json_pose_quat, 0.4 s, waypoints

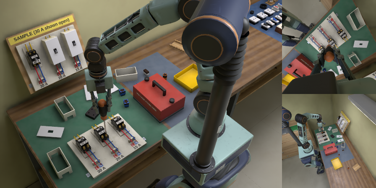R 328 276 1019, 0 0 -100, 44 90 0, 32. Base. Camera -399 664 1920, 55 -44 -71, -62 -79 1
{"arm": {"position": [0.328, 0.276, 1.019], "rotation": [0.000, 0.224, 0.975, -0.002], "gripper": 0.032}, "base": [0.000, 0.000, 0.000]}

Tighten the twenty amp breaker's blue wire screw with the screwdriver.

{"arm": {"position": [0.324, 0.274, 1.015], "rotation": [0.001, 0.634, 0.774, -0.002], "gripper": 0.000}}
